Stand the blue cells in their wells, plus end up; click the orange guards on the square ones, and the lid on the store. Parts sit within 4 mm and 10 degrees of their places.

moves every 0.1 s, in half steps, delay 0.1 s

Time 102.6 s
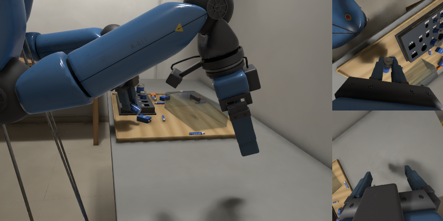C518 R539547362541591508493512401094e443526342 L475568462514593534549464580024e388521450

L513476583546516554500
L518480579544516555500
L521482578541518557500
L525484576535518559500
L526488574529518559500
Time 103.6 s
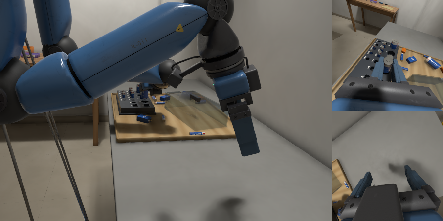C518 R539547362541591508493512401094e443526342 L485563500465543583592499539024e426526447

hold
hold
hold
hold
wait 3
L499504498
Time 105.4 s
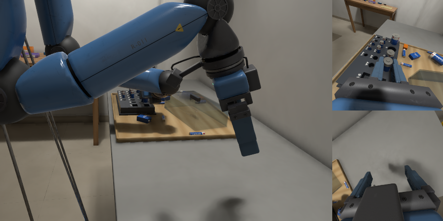C518 R539547362541591508493512401094e443526342 L485570501465542584592500538024e428526448

L499506498
hold
hold
L500500500500500500510
L500500500500500500505
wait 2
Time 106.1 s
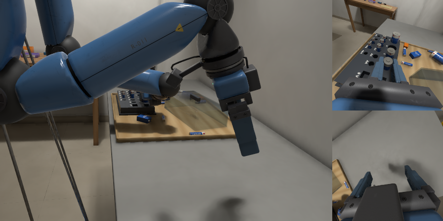C518 R539547362541591508493512401094e443526342 L485572501465542584592500538026e428526448

L500498500
L500484500
L500468500
L503464497498502496500
L509466490495504493500
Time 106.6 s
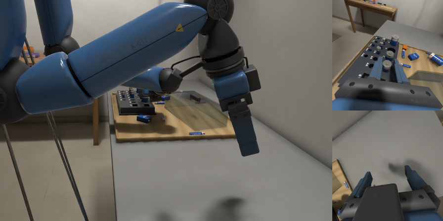C518 R539547362541591508493512401094e443526342 L485567500466543584593500538029e427526448

L525468472490508487500
L546468453484514476500
L559468439478518468500
L564466430474520463500
L565466428473518461500
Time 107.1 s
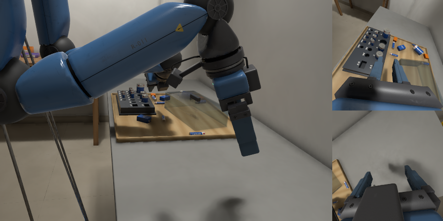C518 R539547362541591508493512401094e443526342 L496558489487560579595484528029e424526447

L566466429476516462500
L554470443481514469500
L539478458486510476500
L522490476490506487500
hold
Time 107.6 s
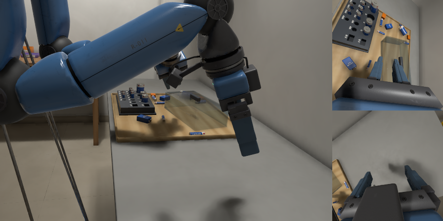C518 R539547362541591508493512401094e443526342 L510550473516573567590462521029e424526446

L500498500
hold
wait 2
L500500500 B499502500
B498508500
B495518500
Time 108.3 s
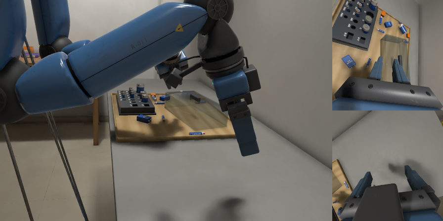C518 R539547362541591508493512401094e443526342 L511550473516574566590462520029e424526446

B492529500
B489538500
B488543499
B487545499
B487544500
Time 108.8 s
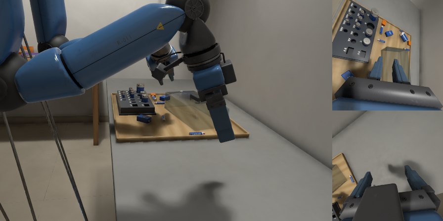C518 R531547377541591508492512401094e435526357 L503550488516574566590462520029e416526461

B488541500
B490535499
B492527499
B495518500
B498508500
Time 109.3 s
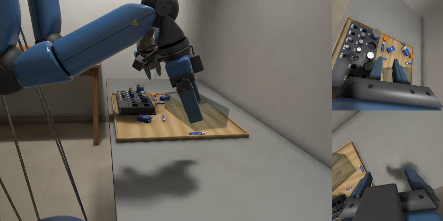C518 R520547397541591508492512401094e424526377 L492550508517574565590462520029e406526481

hold
hold
L515504472495502504529 B500501500
L528508452490504506500
L544512428482506508500
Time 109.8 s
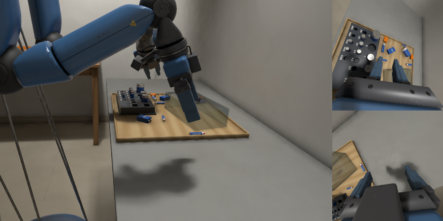C518 R519548397541591508492512401094e424526378 L492550508516574565590462520029e406526482

L557516407473508507500
L564516393468508507500
L565514389466508507500
L562514388464508508500
L559518391464508508500
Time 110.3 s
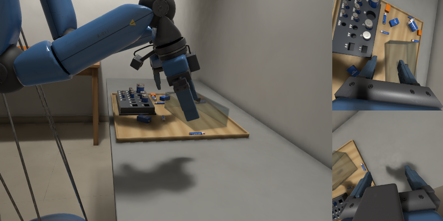C518 R519547398541591508492512401094e423526379 L508555482514589543594474521058e424522477

L557522392464508508500
L554524395467508509500
L547526409472506510500
L539528426475504508500
L528528443481502506500
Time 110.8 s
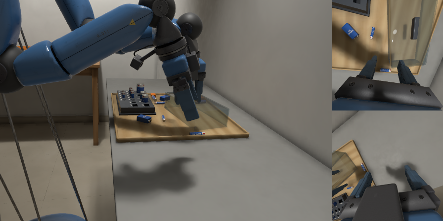C518 R519547398541591508492512401094e423526379 L522560456509598517597488521058e443513470

L520526459485500506500
L517528467490500506500
L515532472492500506500
L509538481493500505500
L505538491
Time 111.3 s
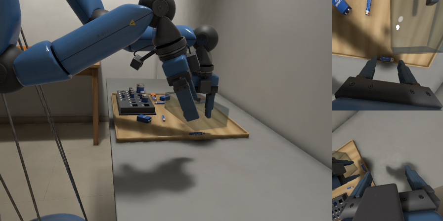C518 R519547398541591508492512401094e423526379 L529569442501600502598499520058e453506466

L502522499
L500506500
L498500501
hold
hold
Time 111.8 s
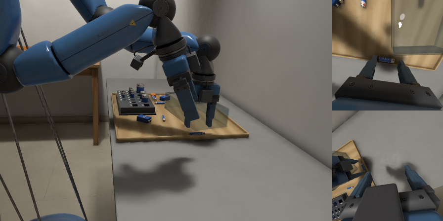C518 R519547398541591508492512401094e423526379 L530574441500600500598500521058e455505465

hold
hold
L498508501
L499518503
L499522503500498500500
L499524503
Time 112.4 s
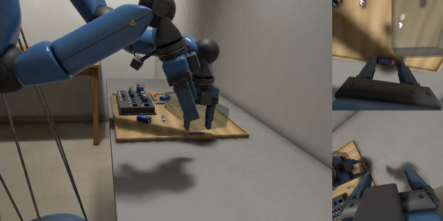C518 R519547398541591508492512401094e423526379 L529577441500600500598500521058e455505465

L498522501
L500516500
L500510500
L500506500
hold
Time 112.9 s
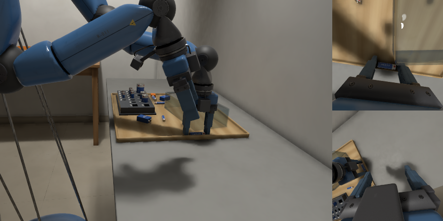C518 R519547398541591508492512401094e423526379 L529582441500600501598500521058e456504465

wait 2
L500500500500500500460
L500500500500500500460
L500500500500500500460
L498500501500500500460
L498500501500500500490
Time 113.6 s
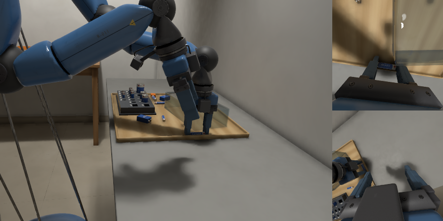C518 R519547398541591508492512401094e423526379 L529582441500600500598500521049e456503465

L500500500500500500490
L500490500498500501490
L498474501
L493454499499494503500
L481436497498486505500
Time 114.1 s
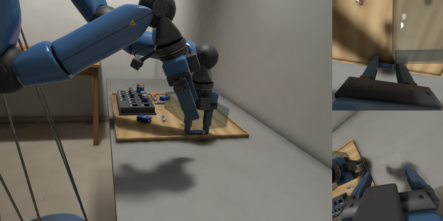C518 R519547398541591508492512401094e423526379 L529580441500600500598500521049e455504466

L469436493501478508500
L456450492505470513500
L454474498508466510500
L460504508507464501500
L469534515504464494500
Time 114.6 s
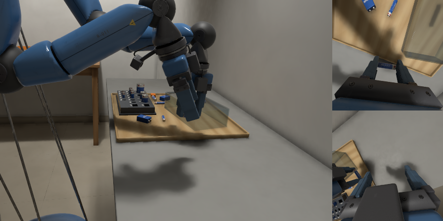C518 R519547398541591508492512401094e423526379 L522566440493600501591506540049e449509466

L482558520497464488500
L492566516495472489500
L495560509498486494500
L499540503499494498500
hold
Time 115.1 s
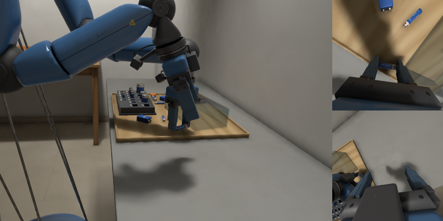C518 R519547398541591508492512401094e423526379 L516580444499600500575501566049e441515470

L500502500
hold
hold
L500498500500500500510
L500498500500500500509
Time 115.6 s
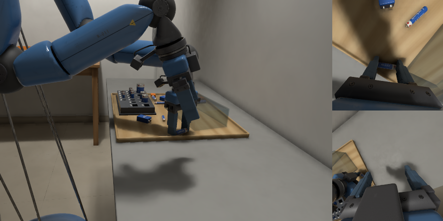C518 R519547398541591508492512401094e423526379 L516582444500600500575500567049e441515470

hold
L500500500
hold
hold
L500488500499502498500
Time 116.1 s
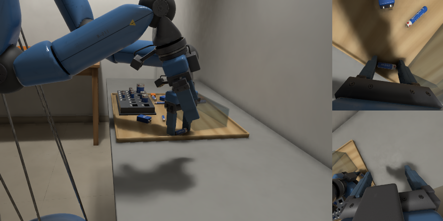C518 R519547398541591508492512401094e423526379 L516582444500600500575500567058e441515470

L500470500499506498500
L499460498497520499500
L500460496496540500500
L498466496494556500500
L498470496494564500500
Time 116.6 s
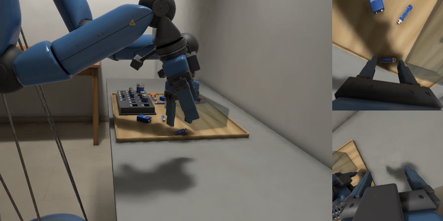C518 R519547398541591508492512401094e423526379 L516574443500600497587501549058e440515470

L497474499492568501500
L500478500488570503500
L501482502488570503500
L503486503488568503500
L505492502486568503500
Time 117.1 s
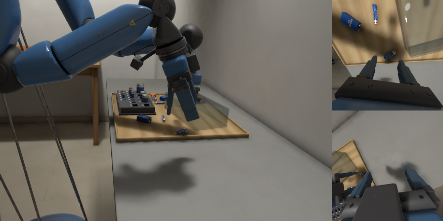C518 R519547398541591508492512401094e423526379 L516568443494599489599504485058e442514471

L510498502484568502500
L514504503484566502500
L516512502484562504500
L514520503488546503500
L510528502494526500500
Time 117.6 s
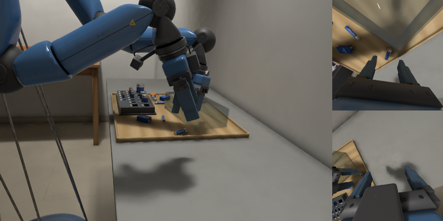C518 R519547398541591508492512401094e423526379 L519569444481597482572501431058e451509472

L503526501498512501500
hold
hold
hold
hold
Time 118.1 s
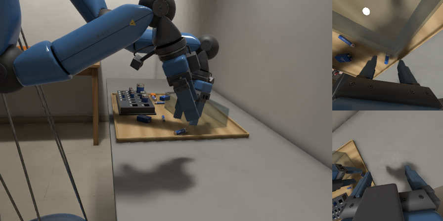C518 R519547398541591508492512401094e423526379 L520573444479596482566500425058e454506472

hold
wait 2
L500510500500500500464
L500520500
L500524500500498500500
L500524500
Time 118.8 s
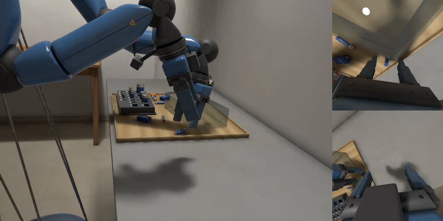C518 R519547398541591508492512401094e423526379 L520575444479596482566500425058e455506472

L500522500
L500518500
L500512500
L500508500
hold
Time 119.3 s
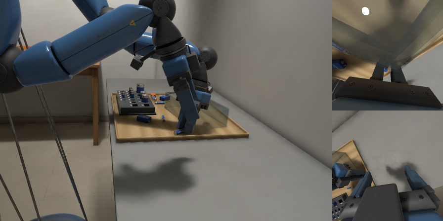C518 R519547398541591508492512401094e423526379 L520581444480596481567500426022e456505472

hold
hold
L498500501500500500478
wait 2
L500498500
hold
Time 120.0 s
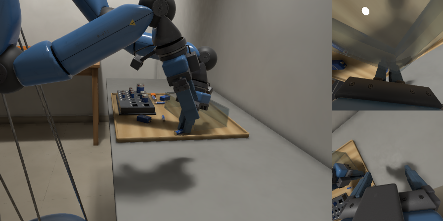C518 R519547398541591508492512401094e423526379 L520581444480596482567500426013e456505472

hold
L499492503
L496478506502502499500
L489472515508504494500
L478474531514508488500
L467478546522508480500
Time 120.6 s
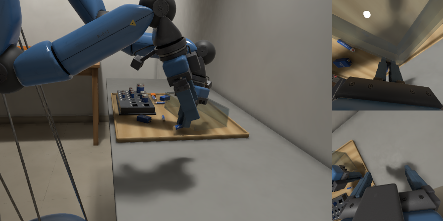C518 R519547398541591508492512401094e423526379 L519578446481597484566501425013e453507472

L460480555526506474500
L455480560531504470500
L454478562535502464500
L453476565535500460500
L450476568536496455500
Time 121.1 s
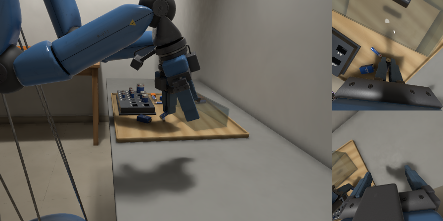C518 R519547398541591508492512401094e423526379 L507571462511598514563504422013e427521476

L449474571538496450500
L449474571538498450500
L445474570538498450500
L440476570538500452500
L438480571538502452500
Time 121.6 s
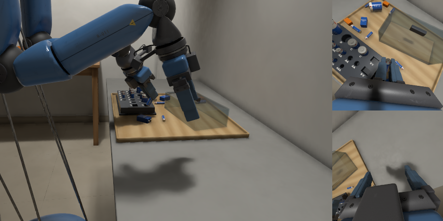C518 R519547398541591508492512401094e423526379 L492564481550574545566501425013e393526486

L437488572537504454500
L438494571535502460500
L444500569531498465500
L457508554523496473500
L476518531514496486500
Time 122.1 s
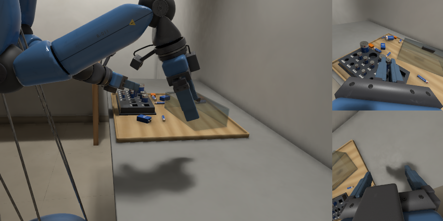C518 R519547398541591508492512401094e423526379 L475562500571533562566500425013e368519501

L491518515504496494500
hold
hold
L500500500501500502500
hold
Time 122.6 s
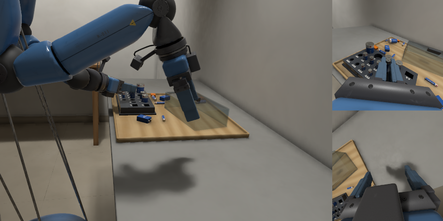C518 R519547398541591508492512401094e423526379 L474564503571528565567500426013e367518502

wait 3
L499500498
L499504498
L500506500
L500508500
L500510500
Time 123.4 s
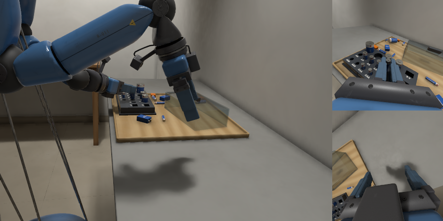C518 R519547398541591508492512401094e423526379 L473565503571528565567500426013e367519502

L500512500
L500512500
L500510500
L500510500
L498512501
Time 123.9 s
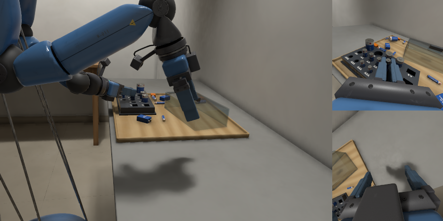C518 R519547398541591508492512401094e423526379 L474568503571528565567500426013e368519501

L498510501
L499510498
L499508498
hold
hold
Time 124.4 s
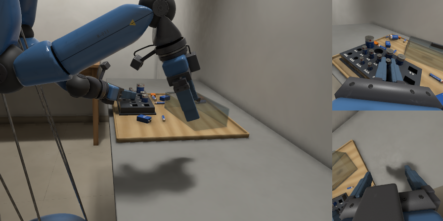C518 R519547398541591508492512401094e423526379 L474571503571527565567500426013e369520501

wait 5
L499498498499500498510
L499498498499500498506
L499498498500500500500
hold
hold
